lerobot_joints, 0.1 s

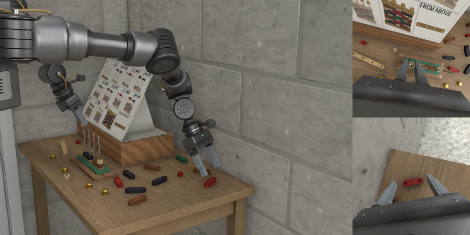R joints 84 29 -127 60 -68 -9 35, 591 -484 56, 1 -47 -88, -100 -3 0, 79. L joints 98 2 -121 108 -52 -28 -13, 518 -1 158, 43 -20 -88, -42 -91 0, 19. Torso joints 775. Camera -582 -1118 589, 81 53 -26, 54 -84 -1
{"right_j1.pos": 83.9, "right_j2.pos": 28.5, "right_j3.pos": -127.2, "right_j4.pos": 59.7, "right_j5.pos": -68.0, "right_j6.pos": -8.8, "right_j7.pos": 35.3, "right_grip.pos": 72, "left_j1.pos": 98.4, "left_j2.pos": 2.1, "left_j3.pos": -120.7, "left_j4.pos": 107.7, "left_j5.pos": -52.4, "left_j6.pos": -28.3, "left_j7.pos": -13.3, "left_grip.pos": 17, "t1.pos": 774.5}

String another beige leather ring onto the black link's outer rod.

{"right_j1.pos": 83.9, "right_j2.pos": 28.5, "right_j3.pos": -127.2, "right_j4.pos": 59.6, "right_j5.pos": -67.9, "right_j6.pos": -8.8, "right_j7.pos": 35.3, "right_grip.pos": 72, "left_j1.pos": 97.6, "left_j2.pos": 2.1, "left_j3.pos": -121.0, "left_j4.pos": 107.1, "left_j5.pos": -52.0, "left_j6.pos": -28.9, "left_j7.pos": -13.8, "left_grip.pos": 8, "t1.pos": 774.6}
